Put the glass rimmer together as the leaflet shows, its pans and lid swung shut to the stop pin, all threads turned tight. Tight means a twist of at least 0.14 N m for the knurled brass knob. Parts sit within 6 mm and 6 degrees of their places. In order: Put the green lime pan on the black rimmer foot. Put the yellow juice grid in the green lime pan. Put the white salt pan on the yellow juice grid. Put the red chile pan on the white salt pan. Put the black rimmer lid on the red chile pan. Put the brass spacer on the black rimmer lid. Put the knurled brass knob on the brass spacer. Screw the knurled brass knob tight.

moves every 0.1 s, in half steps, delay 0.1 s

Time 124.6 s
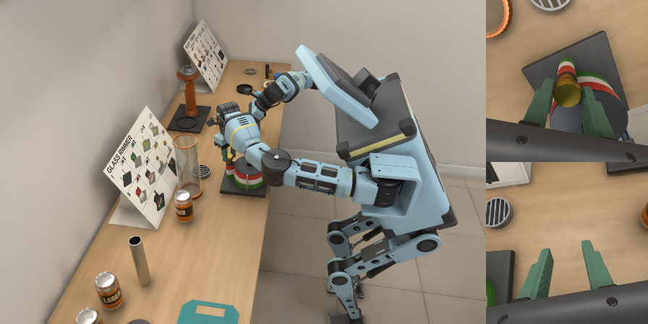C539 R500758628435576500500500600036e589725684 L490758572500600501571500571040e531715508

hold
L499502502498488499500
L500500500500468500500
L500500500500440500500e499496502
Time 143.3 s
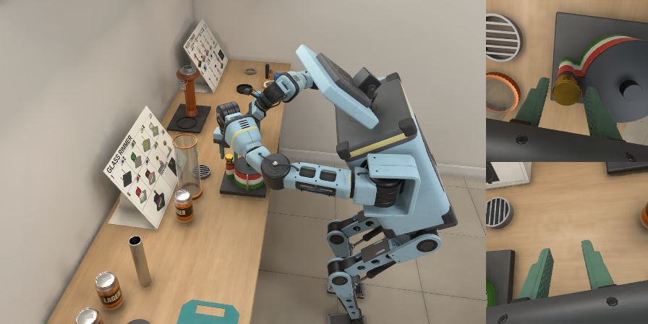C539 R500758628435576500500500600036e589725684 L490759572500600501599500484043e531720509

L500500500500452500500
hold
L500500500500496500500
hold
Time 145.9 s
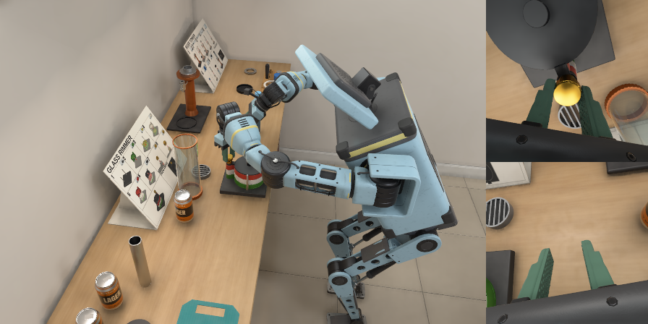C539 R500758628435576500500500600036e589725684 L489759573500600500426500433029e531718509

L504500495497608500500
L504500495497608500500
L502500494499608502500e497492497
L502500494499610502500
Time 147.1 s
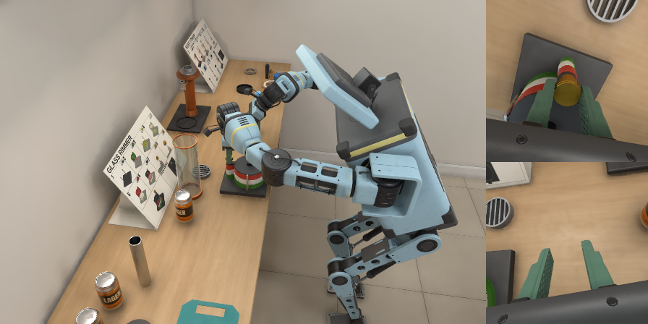C539 R500758628435576500500500600036e589725684 L490759573500600500512500599029e531715508

L500500497500596500500
L501500498500576500500e500492497
L500500500500548500500
L500500500500520500500
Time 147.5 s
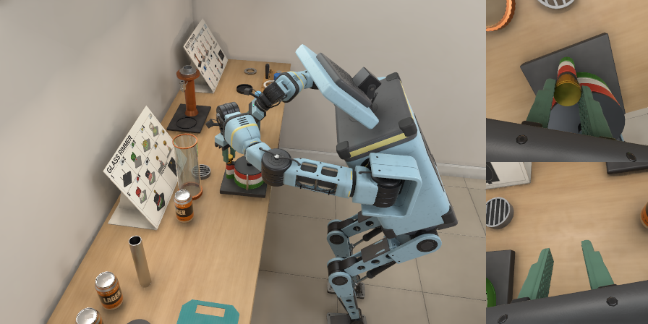C539 R500758628435576500500500600036e589725684 L490759572500600500569500572029e531715508

hold
hold
L500500500500500500514
hold
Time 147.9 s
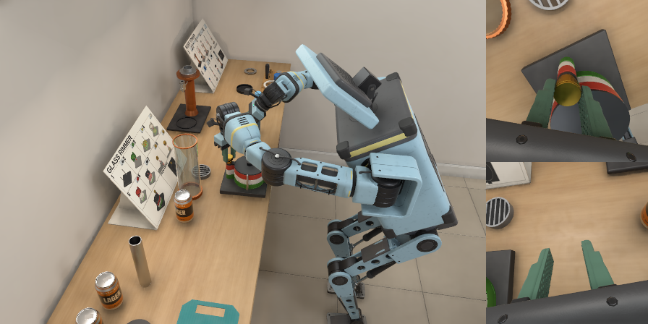C539 R500758628435576500500500600036e589725684 L490759572500600500572500569030e531714508

hold
hold
L500500500500496500500
L500500500500478500500
L500500500500456500500
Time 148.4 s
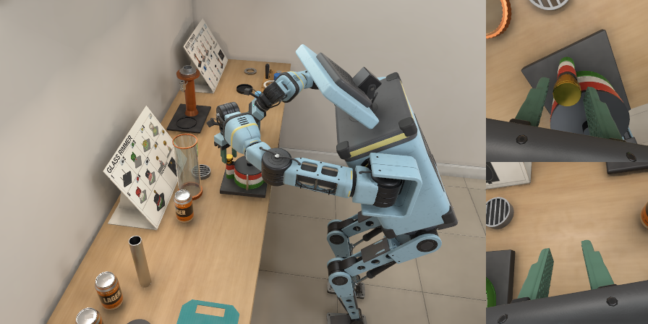C539 R500758628435576500500500600036e589725684 L490759572500600500572500570043e531714508

L500500500500428500500
L500500500500408500500
L500500500500398500500
L500500500501398498500e498498499
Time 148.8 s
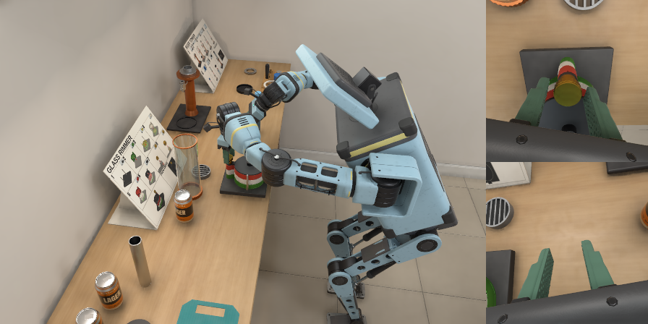C539 R500758628435576500500500600036e589725684 L490759572500600500530500596043e531715508

L500500500501396498500
L500498500500396500500
L500498500500396500500
L500500500501398498500
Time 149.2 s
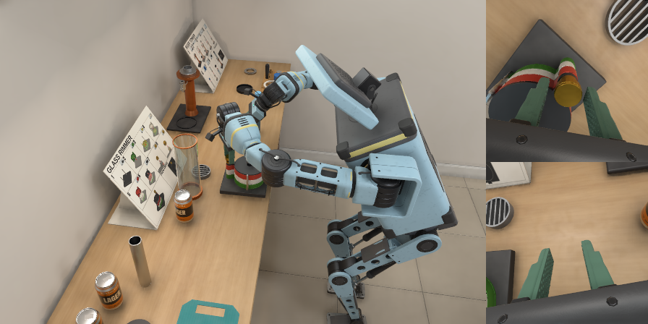C539 R500758628435576500500500600036e589725684 L490759572500600500454500589043e531716508

L500502500500396497500e503500500
L501502498500396497500
L500500500500396500500
L500500500500396500500
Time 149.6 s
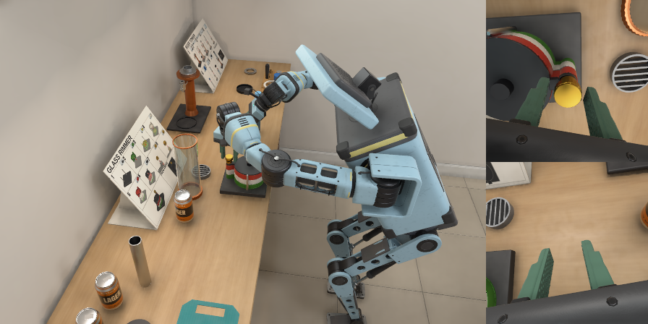C539 R500758628435576500500500600036e589725684 L490759572500600500405500532043e531716508

L500500500501396498500e499498502
L500500500501396498500
L498498499500398500500
L500500500500398497500
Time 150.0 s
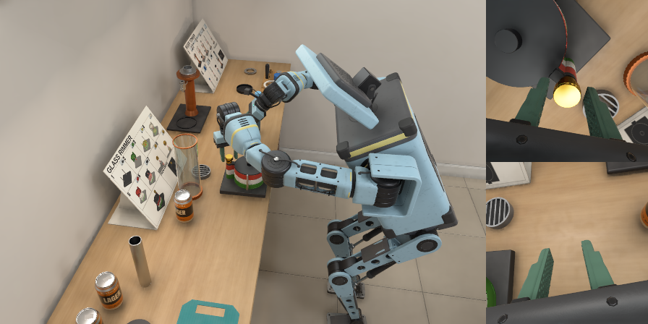C539 R500758628435576500500500600036e589725684 L490759572500600500410500456043e531717508

L500500500501396498500
L500500500500396500500
L500500500501396498500e499500502
L500500500501396498500
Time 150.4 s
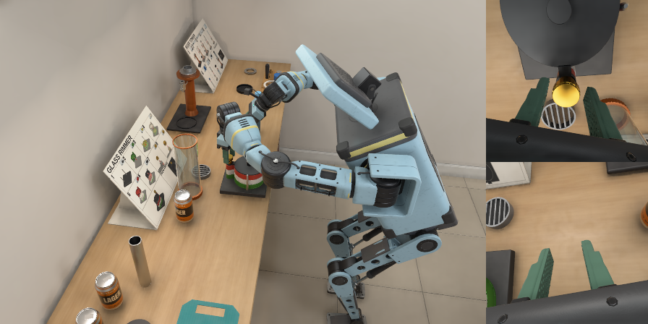C539 R500758628435576500500500600036e589725684 L490759572500600500466500406043e531718509

L498500499500396500500
L500502500501396498500
L502500501501398498500
L500500500501400498500e499502502
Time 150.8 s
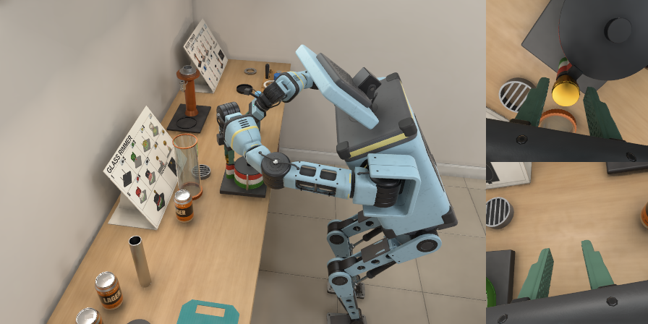C539 R500758628435576500500500600036e589725684 L490759572500600500542500409043e531720509

L500500500500418500500
L500500500500440500500
L502500501500468500500
hold
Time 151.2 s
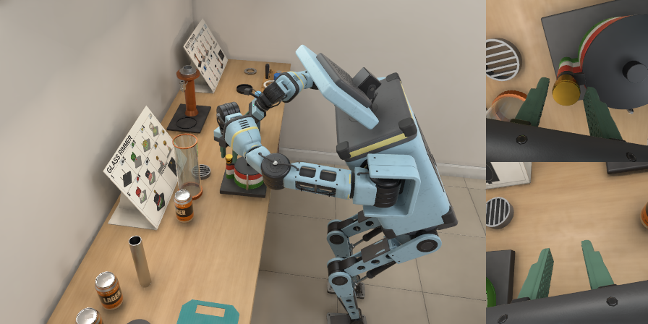C539 R500758628435576500500500600036e589725684 L490759572500600500584500446043e531720509

hold
L500500500500500500460
L500500500500500500460
L500500500500500500460
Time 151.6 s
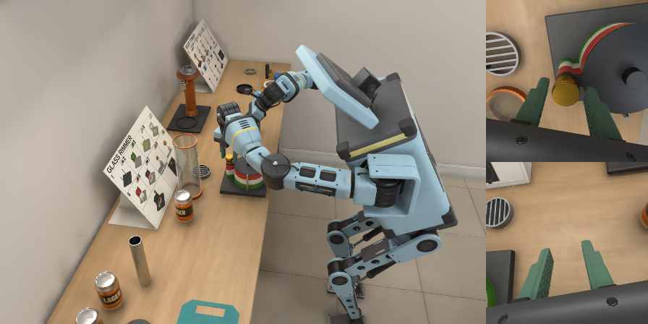C539 R500758628435576500500500600036e589725684 L490759572500600500589500454041e531720509

hold
L501500498498504499500
L501500498498522499500
L501500498500546500500
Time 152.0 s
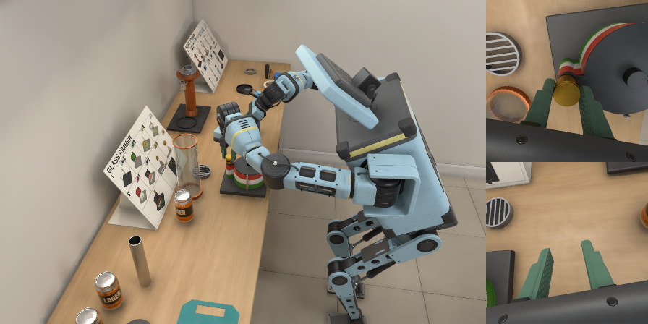C539 R500758628435576500500500600036e589725684 L490759573500600500588500453031e531720510

L501500498500572500500
L501500498500594500500
L501500498500604500500e498490496
L501500498499604502500
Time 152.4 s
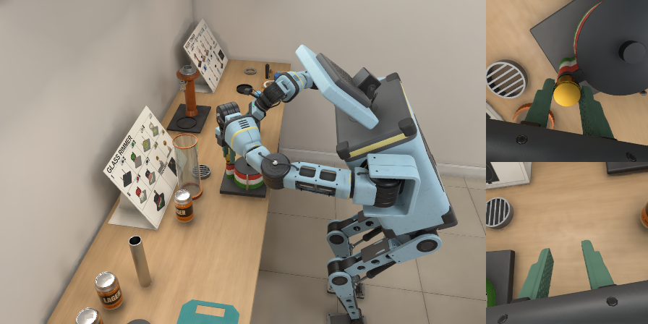C539 R500758628435576500500500600036e589725684 L490759573500600500563500423031e531720509

L503500497499604502500
L503500497499604502500
L503500497499606502500
L503500497500606500500e498492496
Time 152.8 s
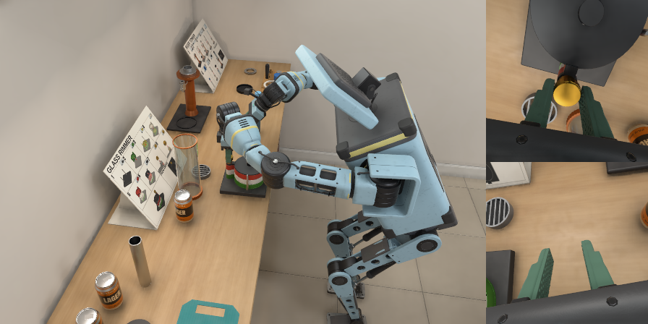C539 R500758628435576500500500600036e589725684 L490759573500600500482500402031e531719509

L503500497497606500500
L503500497497604500500
L503500497497606500500
L501500498499606502500e498490499
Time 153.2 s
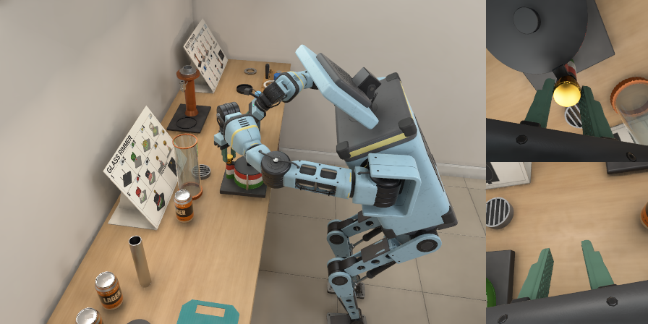C539 R500758628435576500500500600036e589725684 L490759573500600500418500442031e531718508

L501500498499604502500
L501500498499602502500
L501500498499584502500
L504500501500564500500
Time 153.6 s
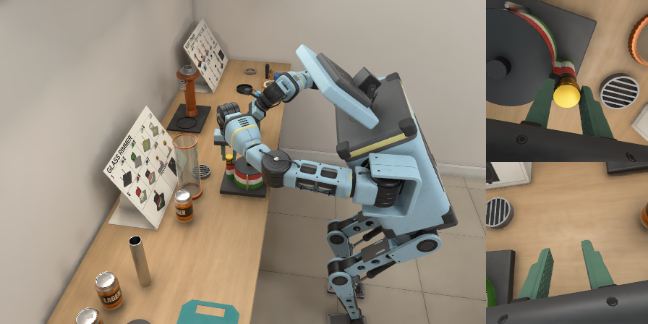C539 R500758628435576500500500600036e589725684 L489759572499600500401499515030e531716508

L504500501500556500500
L504500501500554500500
L504500501500554500500
L504500501500554500500
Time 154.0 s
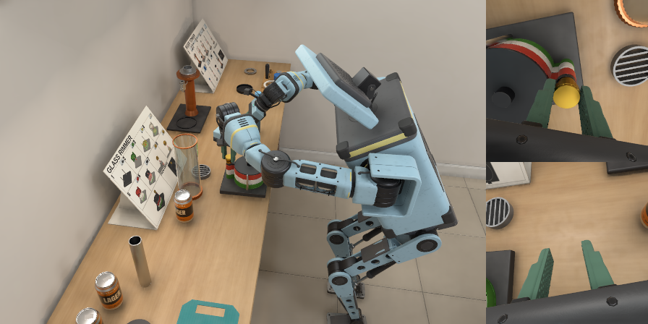C539 R500758628435576500500500600036e589725684 L489759572500600500416500555030e531716508

L504500501499556502500e500492497
L504500501499552502500
L504500498500532500500
hold
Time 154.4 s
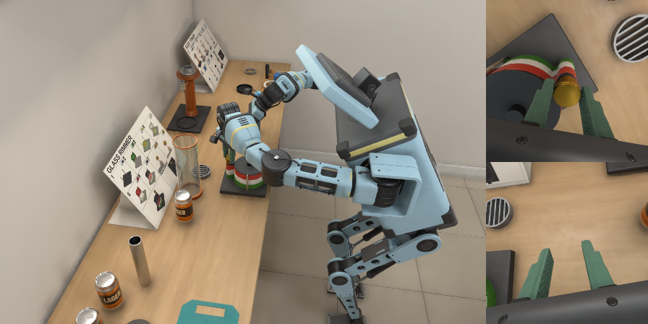C539 R500758628435576500500500600036e589725684 L490759573499600500443500582032e531715508

L503500497498504499500
hold
hold
L501500498500512500500
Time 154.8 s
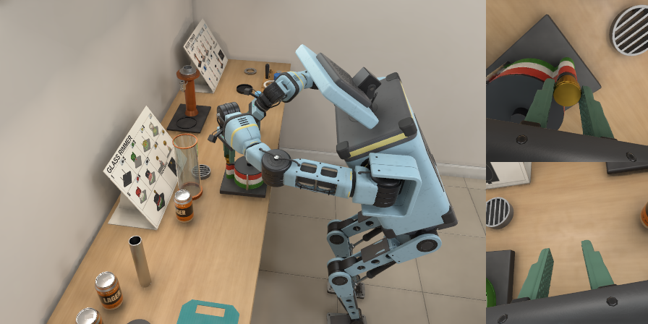C539 R500758628435576500500500600036e589725684 L490759573500600500448500585031e531715508

L501500498500526500500
L501500496500542500500
L500500497500552500500
L500500497498556499500
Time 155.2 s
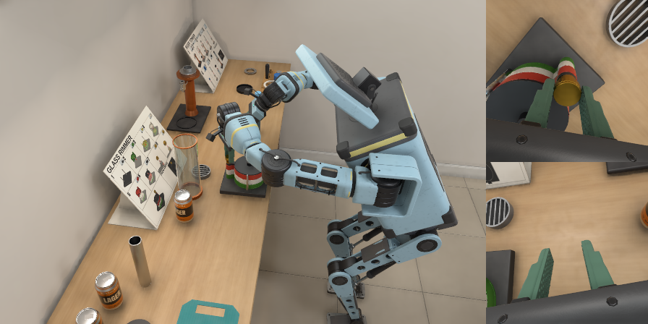C539 R500758628435576500500500600036e589725684 L490759573500600500464499593031e531716508

L503500497500556500500
L501500498500550503500
L500500497500536500500
L500500497500520500500
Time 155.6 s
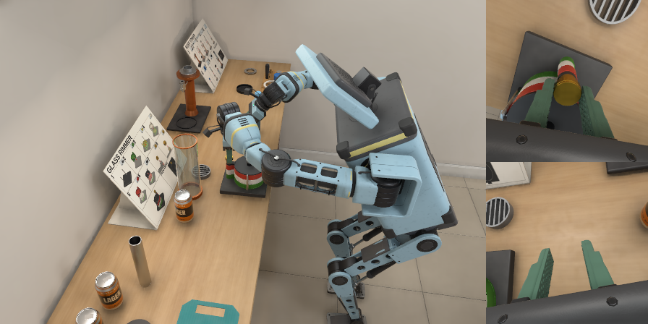C539 R500758628435576500500500600036e589725684 L490759573500600500501500600031e531716508

hold
hold
L498500499500502500521
hold
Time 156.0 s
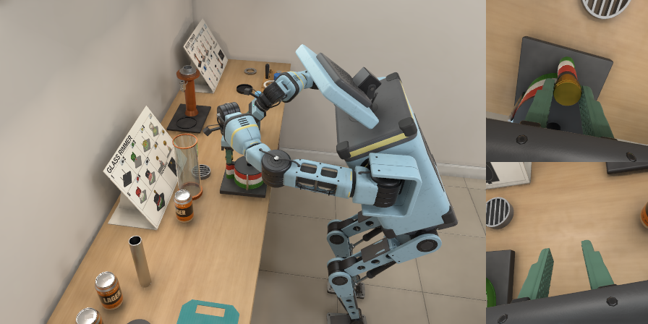C539 R500758628435576500500500600036e589725684 L490759573500600500510500600031e531716508

hold
hold
L500498500
L501488498
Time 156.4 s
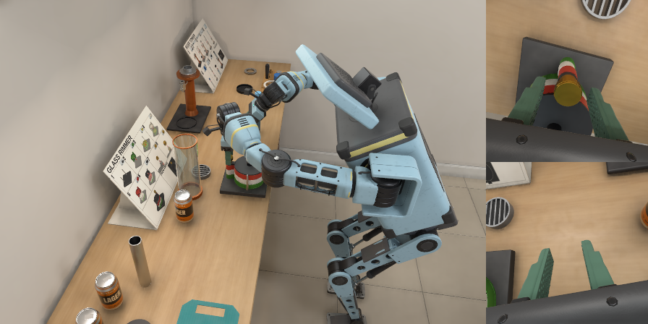C539 R500758628435576500500500600036e589725684 L490759572500600500511500599052e531716508

L503476497
L503464490502500504500e496478480
L503456481506500508500e491476458
L499454467511500515500
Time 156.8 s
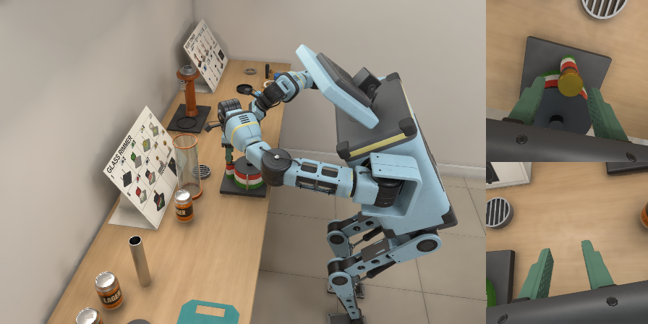C539 R500758628435576500500500600036e589725684 L490753571498600501511499599052e530713506

L498458456514500520500
L497464448519500524500
L495472444521500528500
L495474441521500528500
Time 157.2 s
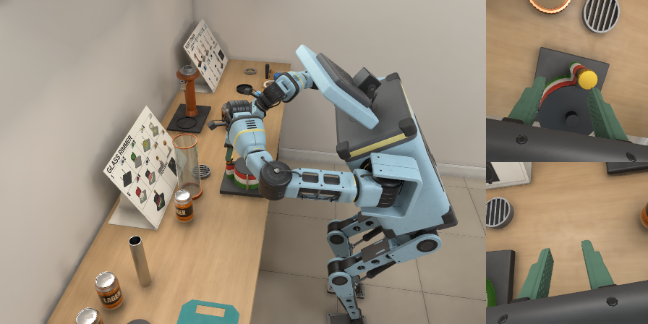C539 R500758628435576500500500600036e589725684 L490745561481597513512489599052e528711488

L497474442521500528500
L497474442522500529500
L495474444521500528500
L496476449518500526500e527508415
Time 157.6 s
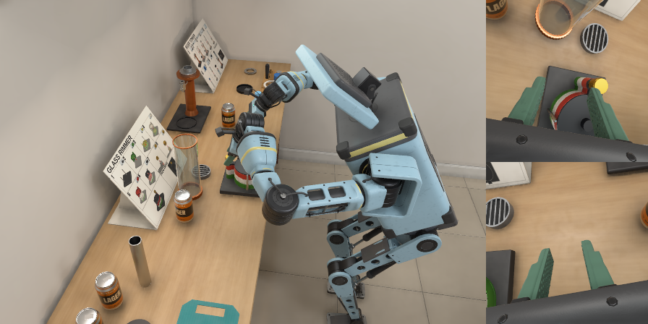C539 R500758628435576500500500600036e589725684 L489739548460587528516476596052e531715465

L499480457516500521500
L499486470511500515500
L497492482506500508500
L499496492
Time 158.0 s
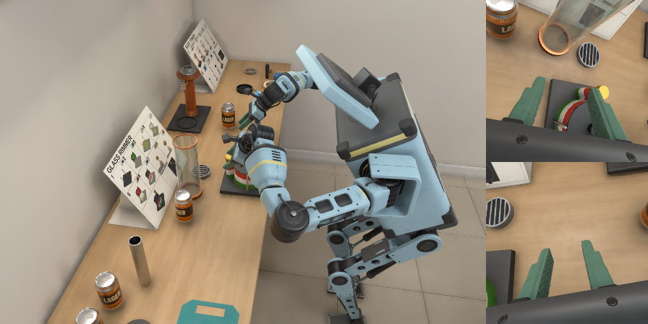C539 R500758628435576500500500600036e589725684 L489735540448577536519469593052e536717450

L500498497502500501500
hold
hold
hold
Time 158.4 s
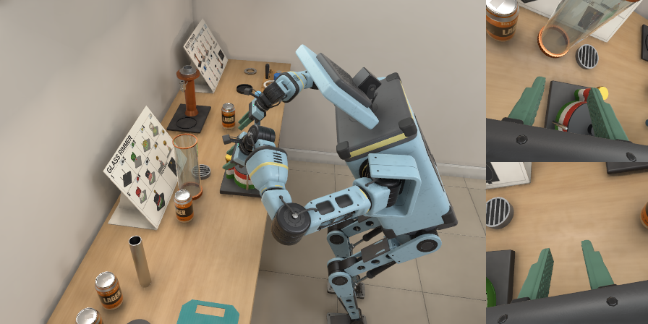C539 R500758628435576500500500600036e589725684 L489735540447576537520468593052e537717449

hold
hold
hold
hold
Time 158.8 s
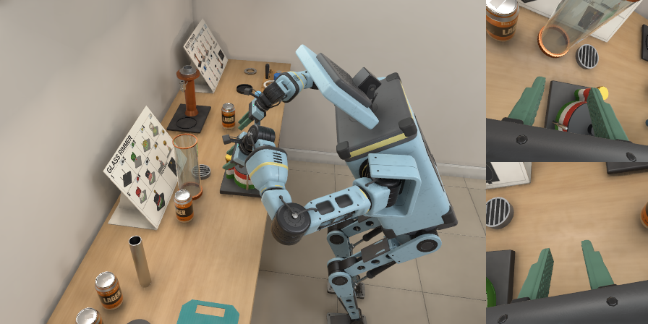C539 R500758628435576500500500600036e589725684 L489735540447577537520468593052e537717449

hold
hold
hold
hold
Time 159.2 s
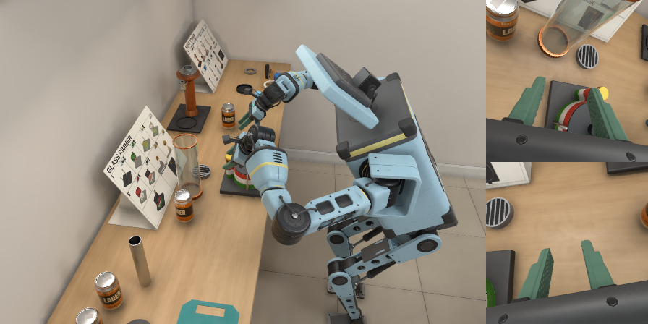C539 R500758628435576500500500600036e589725684 L489735540447577537520468593052e537717449

done
